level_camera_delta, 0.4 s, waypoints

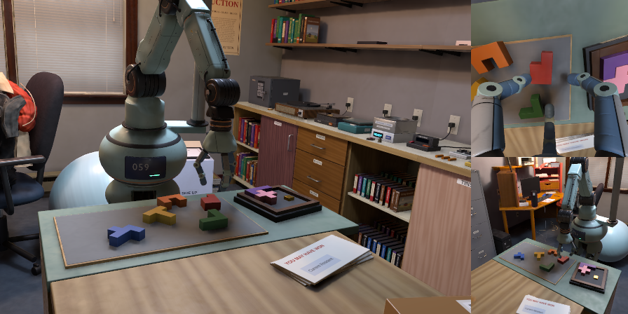R -26 353 1108, 1 100 -1, 99 -1 -15, 65, tips 0 -41 147, 35 20 147, -35 20 147. Base. Camera 438, 2 24 97, 100 -6 0

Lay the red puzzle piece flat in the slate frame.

R483509496501504502501t500500500i500500500m500500500
